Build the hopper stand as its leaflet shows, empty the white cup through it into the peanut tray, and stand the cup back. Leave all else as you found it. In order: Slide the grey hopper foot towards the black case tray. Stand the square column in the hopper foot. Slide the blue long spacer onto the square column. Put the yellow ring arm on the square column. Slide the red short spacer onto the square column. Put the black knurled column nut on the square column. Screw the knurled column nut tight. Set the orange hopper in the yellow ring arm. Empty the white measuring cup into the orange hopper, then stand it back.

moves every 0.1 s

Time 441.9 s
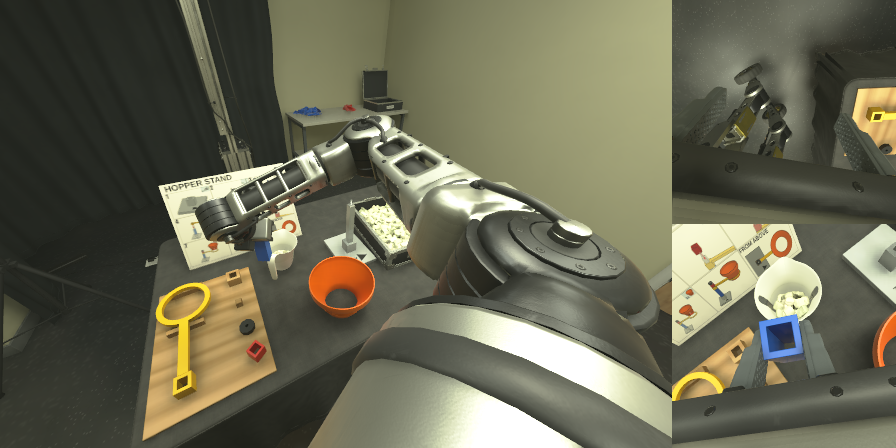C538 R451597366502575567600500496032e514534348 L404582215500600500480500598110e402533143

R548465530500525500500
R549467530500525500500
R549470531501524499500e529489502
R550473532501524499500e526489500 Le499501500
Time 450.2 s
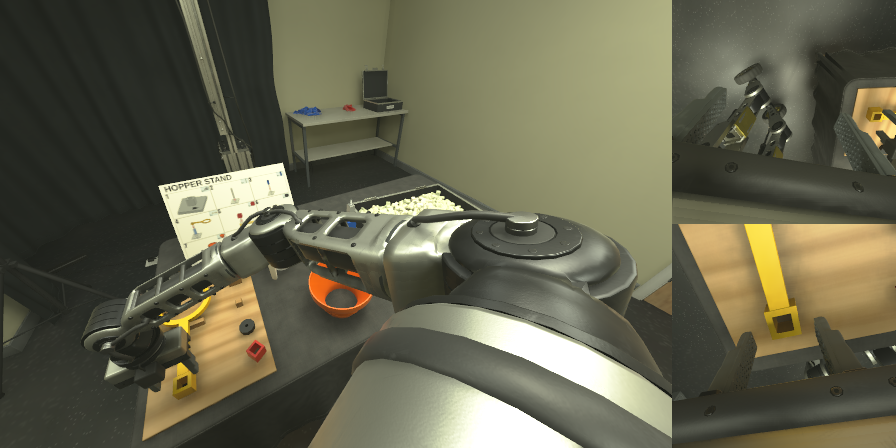C538 R414641296500600500589500546060e477562320 L404582215500600500480500598110e402533143

R499528499
R500523499
R500518500
R500510501
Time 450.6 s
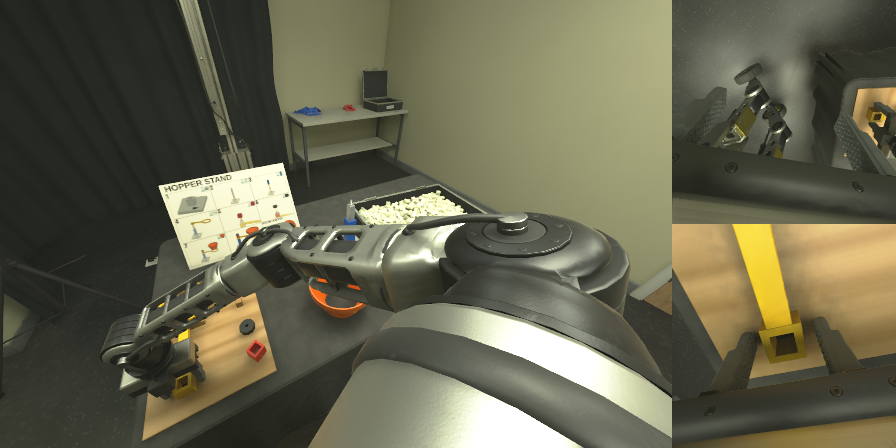C538 R413652296500600500589500546060e476567315 L404582215500600500480500598110e402533143

hold
hold
R500500500500500500460
R500500500500500500460
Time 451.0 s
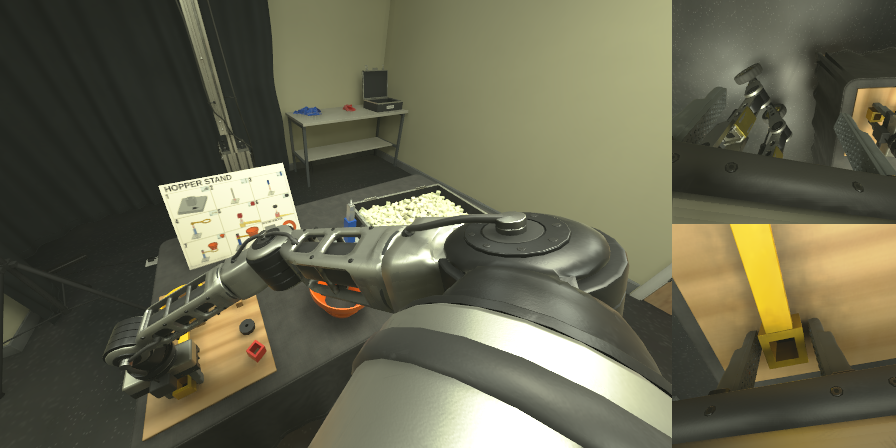C538 R413652296500600500589500546036e476567315 L404582215500600500480500598110e402533143

R500500500500500500460
R500500500500500500490
R500498500500500500490
R500492500500500500490
R500486500
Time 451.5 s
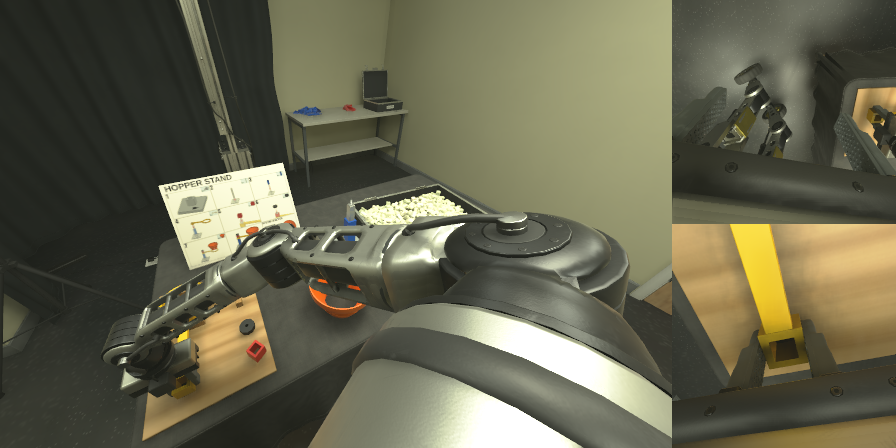C538 R414650296500600500589500546036e476567315 L404582215500600500480500598110e402533143

R500483500
R500484500
hold
R499497500
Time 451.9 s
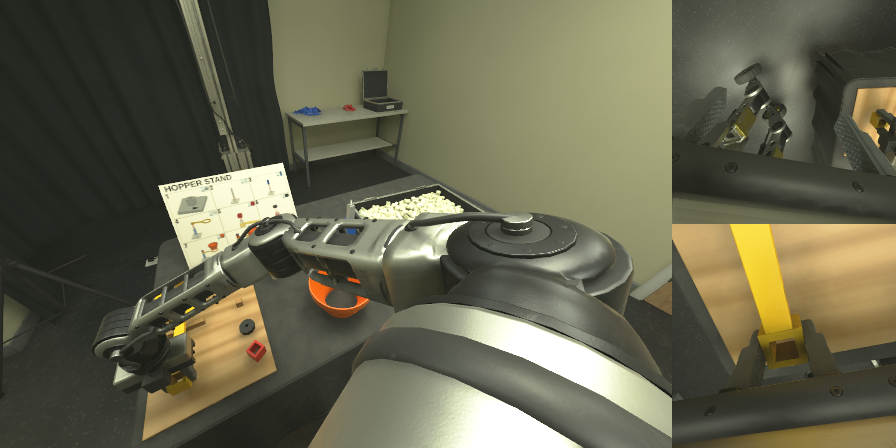C538 R414646296500600500589500546036e477564318 L404582215500600500480500598110e402533143

hold
hold
R506489506501503501500e505490512
R512477514501507501500
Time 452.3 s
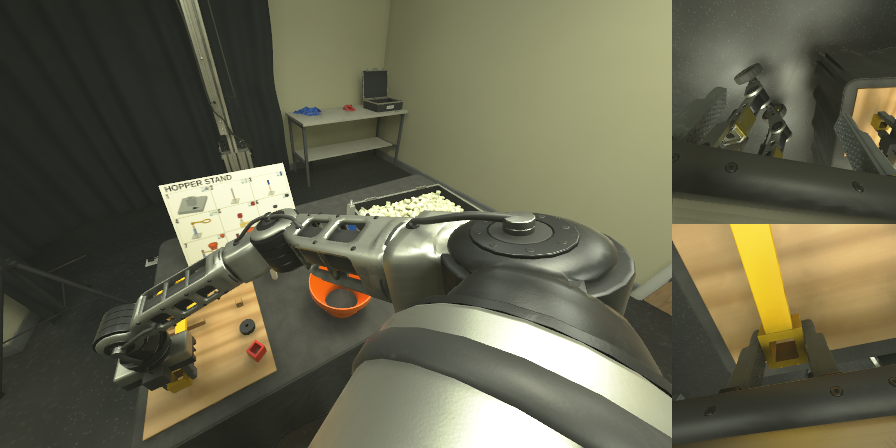C538 R415642297499600500590500543036e478563320 L404582215500600500480500598110e402533143

R520466525500512500500
R527460532500516500500
R531457537500517500500
R534459539500517500500
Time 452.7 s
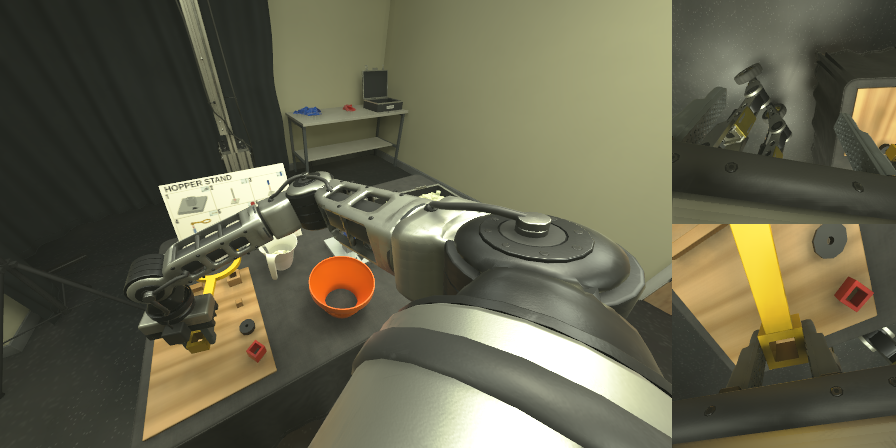C538 R427626311499600500598501522036e490553335 L404582215500600500480500598110e402533143

R535462541500518499500
R535464542500518499500
R536466543500518499500
R537467544500518500500
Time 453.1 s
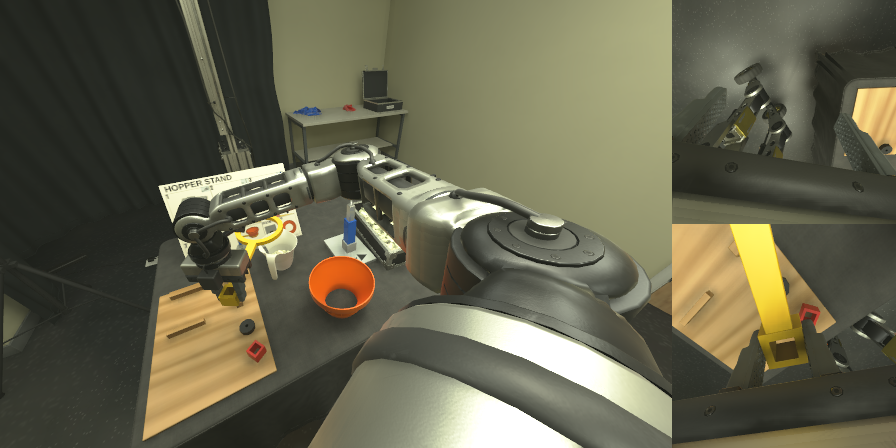C538 R442611329499600500600501495036e509545346 L404582215500600500480500598110e402533143

R538469544500517500500
R539472544501517499500e544483508
R538474545501518499500e541485504
R539475546500518500500e541487502
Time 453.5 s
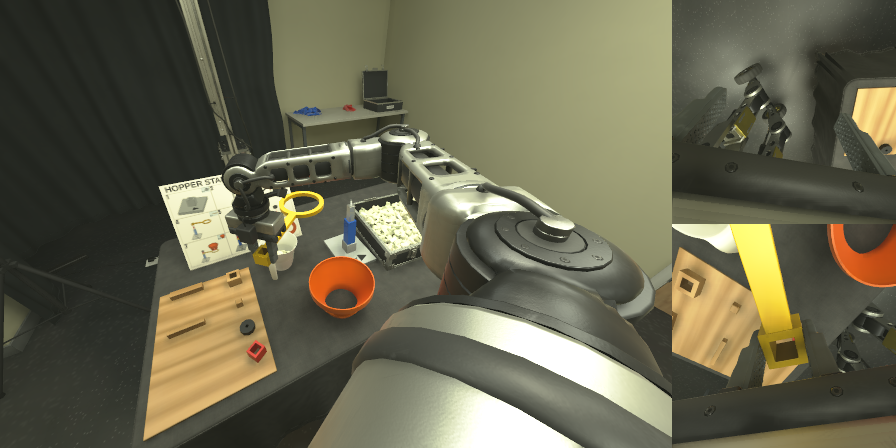C538 R458600348499600500595501469036e528539349 L404583215500600500480500598110e402534143

R540478547500517500500
R541480547501517499500
R541482548501518499500
R541486548500518499500
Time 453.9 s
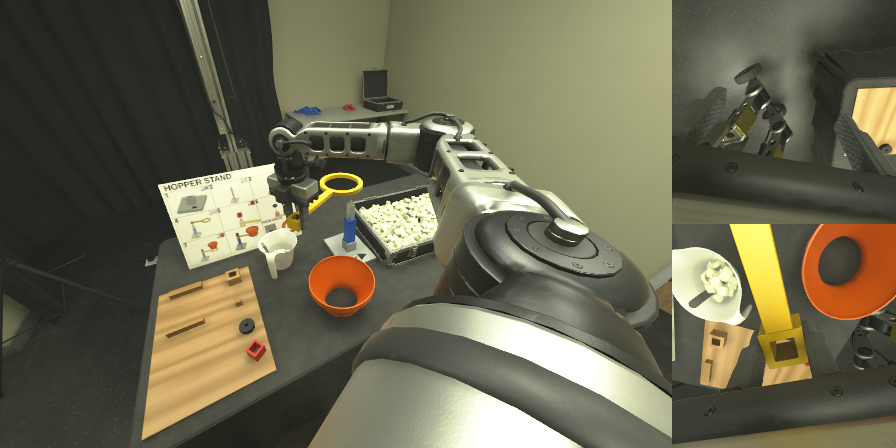C538 R476590368499600500584500445036e544534348 L404581215500600500480500598110e402533143

R542489548500518500500
R542492548501517500500
R543497549501517499500e513497496
R543502549501518499500e507497498
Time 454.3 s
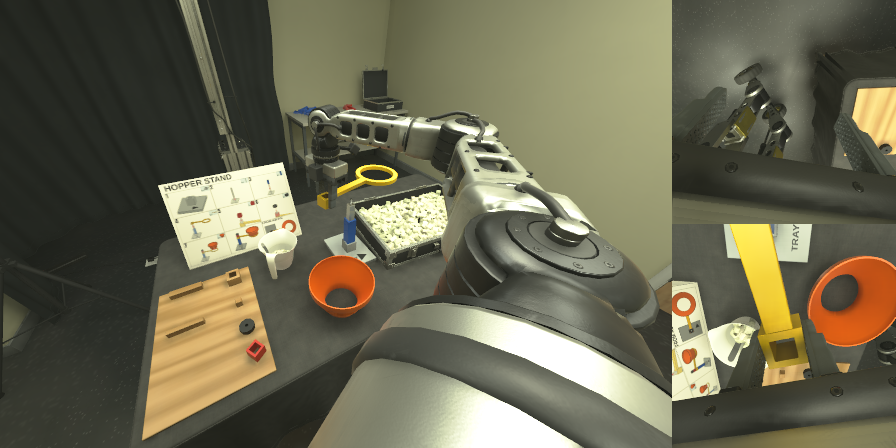C538 R494588389499600499567500426036e552534346 L404582215500600500480500598110e402533143

R542508547501518499500
R539513544501516499500
R531512535501513499500
R521509524501509499500
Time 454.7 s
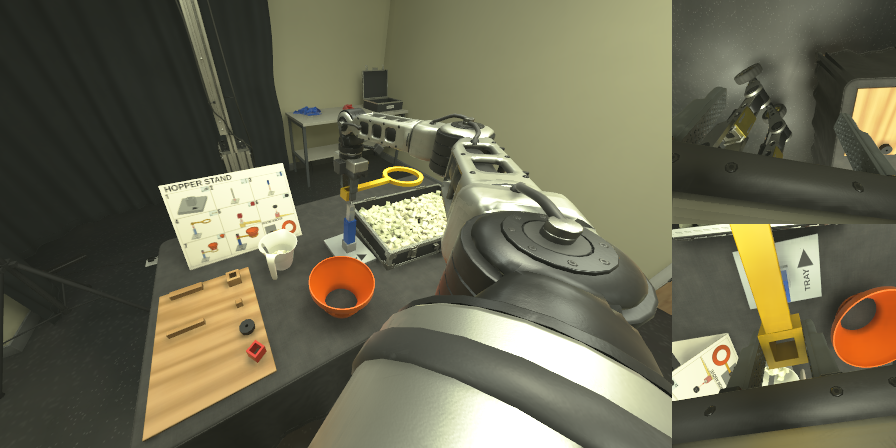C538 R509593405499600499549500413036e552535346 L404582215500600500480500598110e402533143

R510505512502505499500
hold
hold
R500500500
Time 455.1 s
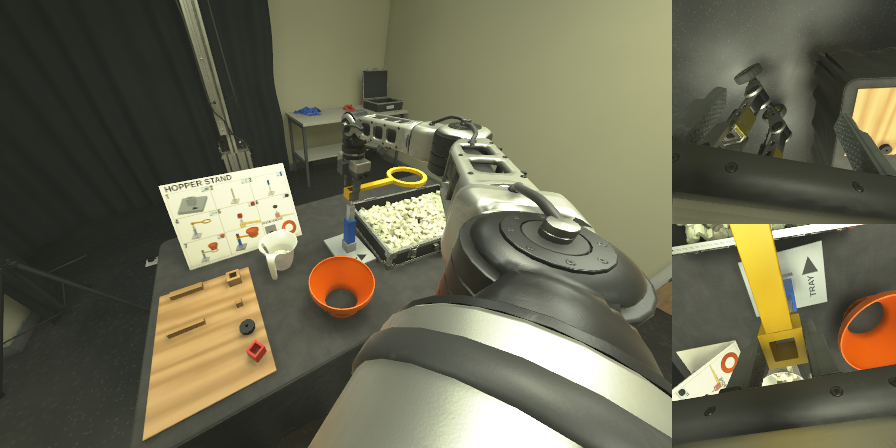C538 R511594407499600501546501411036e551536346 L404582215500600500480500598110e402533143

R500501500
R500505500500500499500
R500510500
R500511500
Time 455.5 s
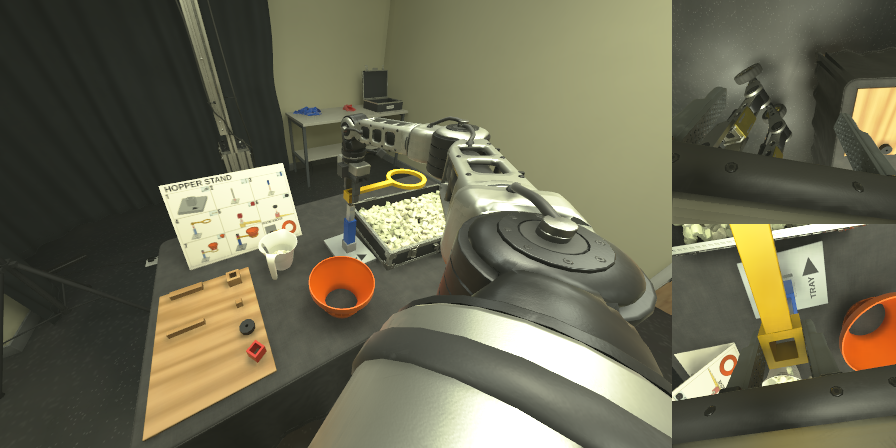C538 R511597407500600500546500411036e551536346 L404582215500600500480500598110e402533143

R500510499
R500509499
R500508500
R500508500
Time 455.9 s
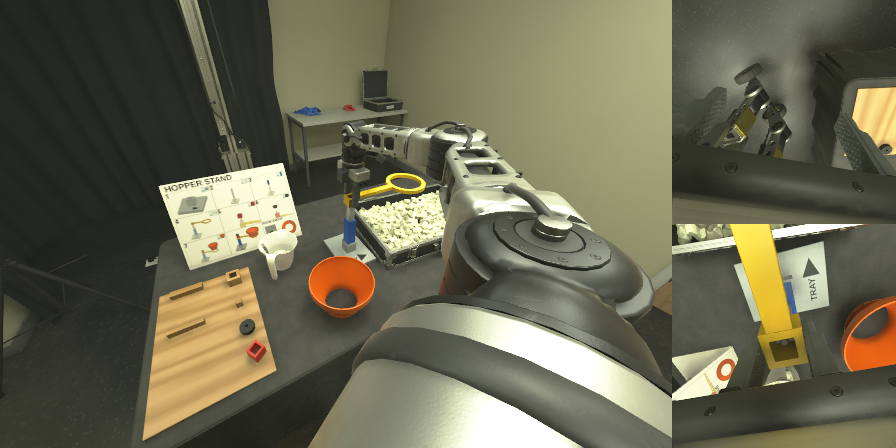C538 R511601407500600500546500411036e550537346 L404582215500600500480500598110e402533143

R500508500
R500512500
R500516500
R500518501
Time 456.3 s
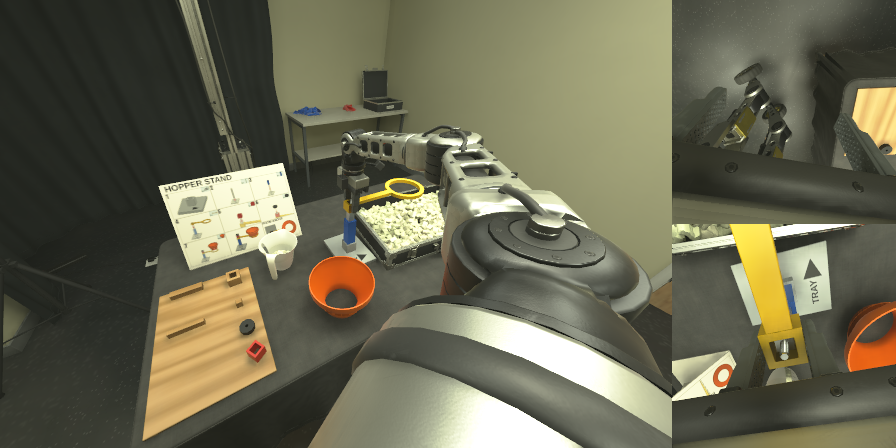C538 R511606407500600500546500411036e550539347 L404582215500600500480500598110e402533143

R500518500
R500517500
R500517500
R500514500
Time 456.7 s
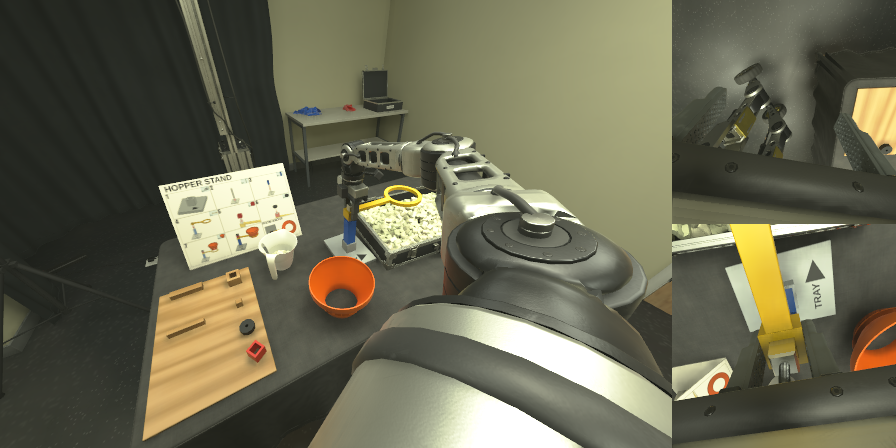C538 R511614407500600500546500411036e548541347 L404582215500600500480500598110e402533143

R500510501
R500505500
hold
hold
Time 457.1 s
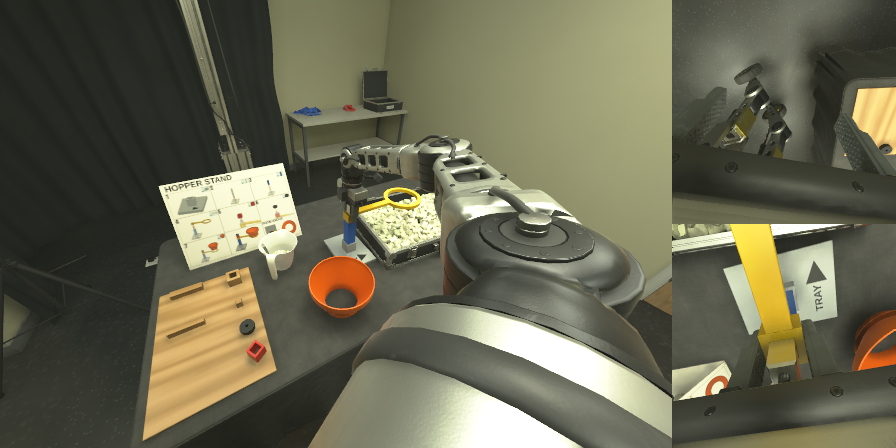C538 R511616407500600500546500411036e547542347 L404582215500600500480500598110e402533143

R500501501500500500524
hold
R500501500
hold
hold
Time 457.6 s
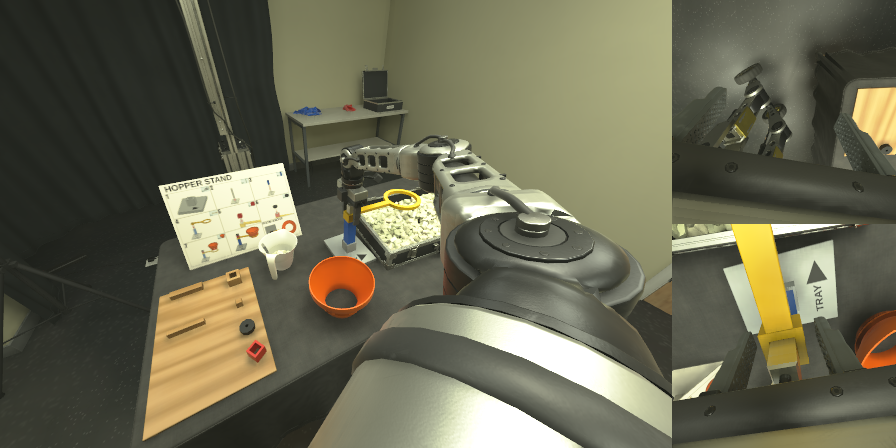C538 R511616407500600500546500411060e547543347 L404582215500600500480500598110e402533143

hold
R500488500500499500500
R497476497500497500500
R486473484500489500500
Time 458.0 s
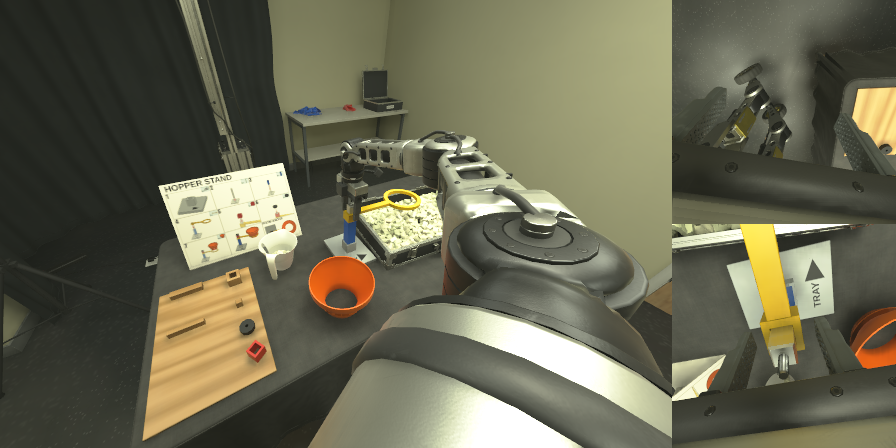C538 R510610406500600501550501413060e549541347 L404582215500600500480500598110e402533143

R473478471499479500500
R466487461500472500500
R463496455500469500500
R464503452500469500500e501498500
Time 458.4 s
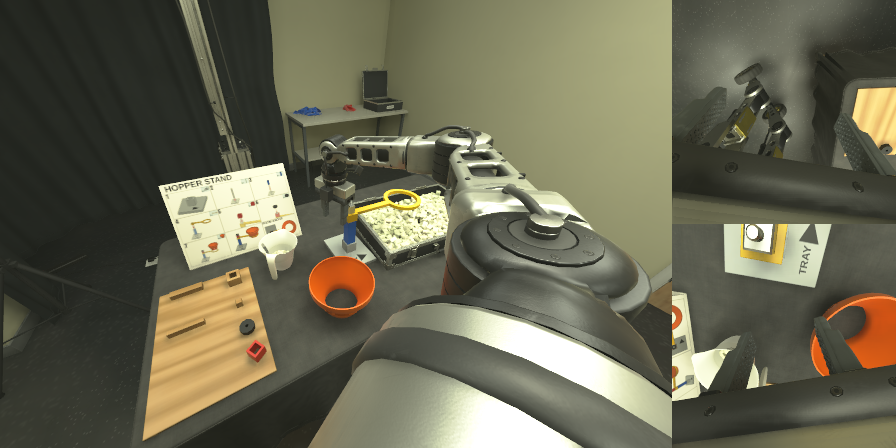C538 R495605389500600501581501441060e553539346 L404582215500600500480500598110e402533143

R465508451499469500497e495497502
R466512451499469500500e490500503
R467514450499469500500
R469516450499469500500
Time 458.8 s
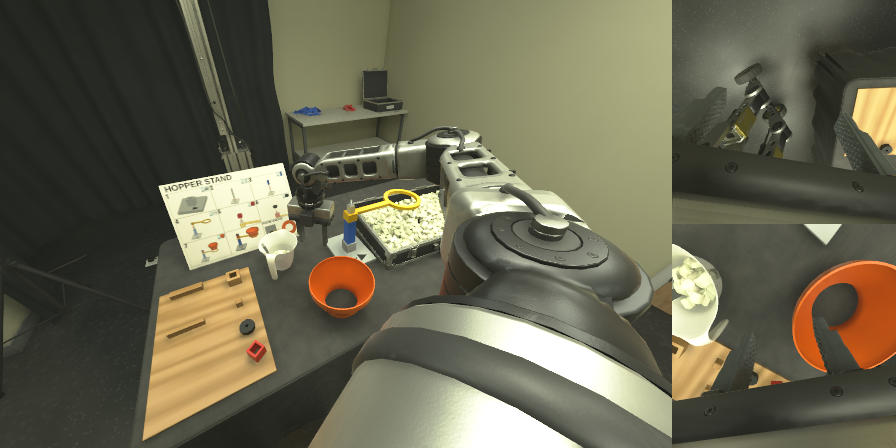C538 R481610367500600500599500483057e549539347 L404582215500600500480500598110e402533143

R469517451500469500500
R470518452500470500500
R470520452500470500500
R471521452499469500500
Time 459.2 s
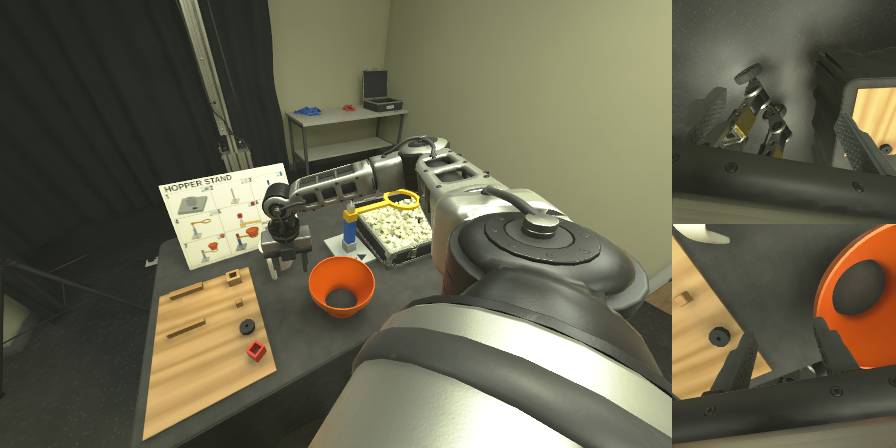C538 R468618347500600500596500528057e539543348 L404582215500600500480500598110e402533143

R471522452499469500500
R472524452500469500500e461513498
R473525453500469500500e460512496
R474525454500470501500
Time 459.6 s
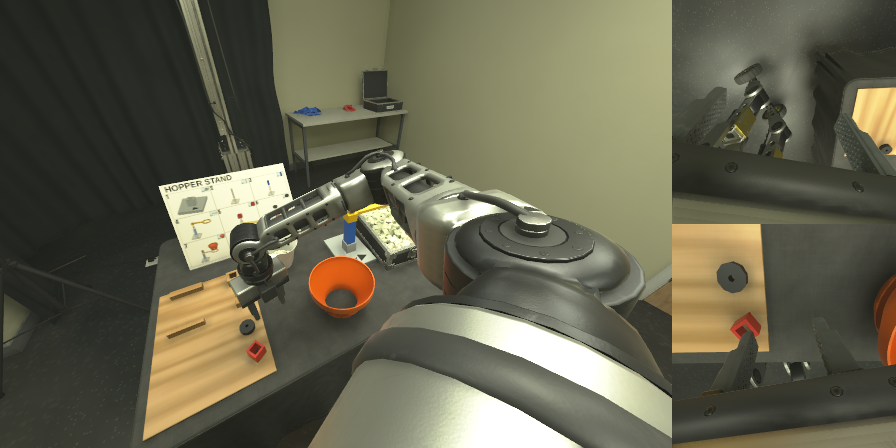C538 R456629326501600500573499568057e523548348 L404582215500600500480500598110e402533143

R476525458500473501500
R481520467500478500500
R487514477499485500500
R494507489499492500500
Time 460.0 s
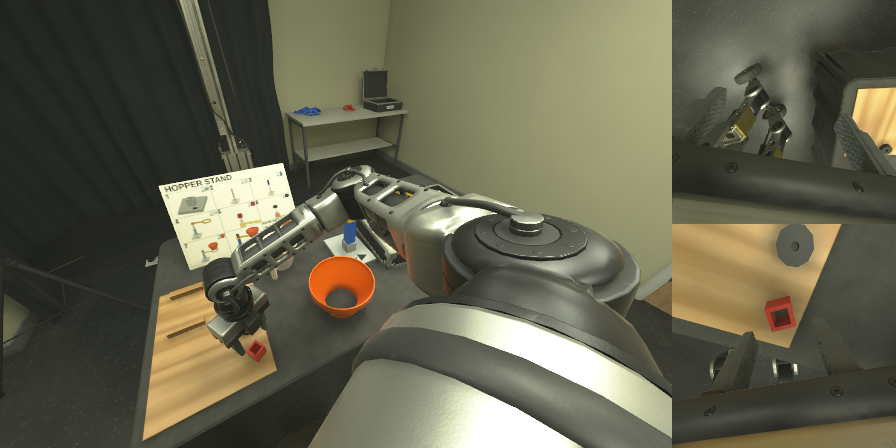C538 R449636314500600500550500586057e509554344 L404582215500600500480500598110e402533143

hold
R500500500
hold
R500502500
R500512500
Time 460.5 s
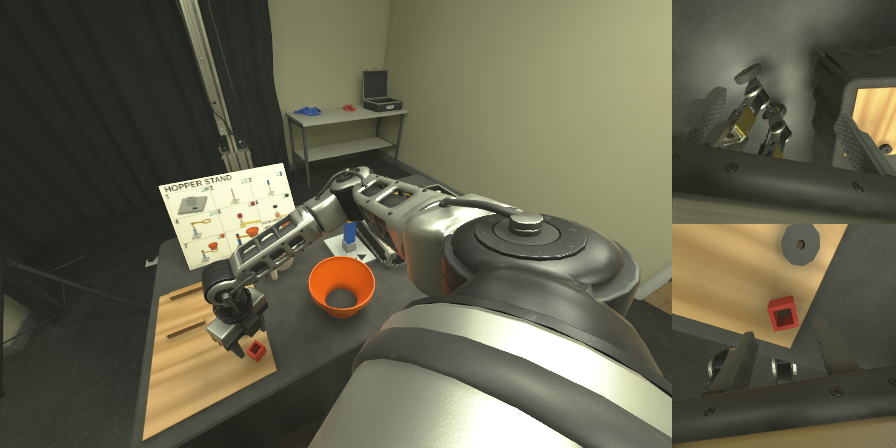C538 R449637313500600500550500587057e509555343 L404582215500600500480500598110e402533143

R499523500501499501500
R499528500
R500528500
R500523500
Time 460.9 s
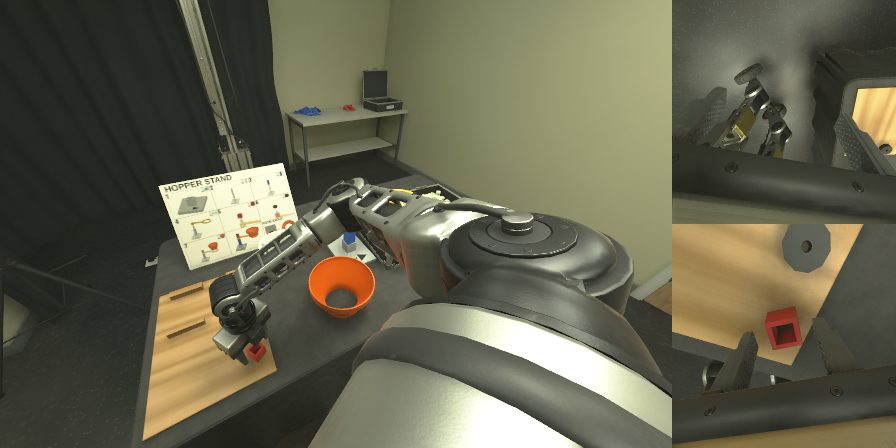C538 R449648313500600500549500587057e507560341 L404582215500600500480500598110e402533143

R500517500
R500509500
R500503500
hold
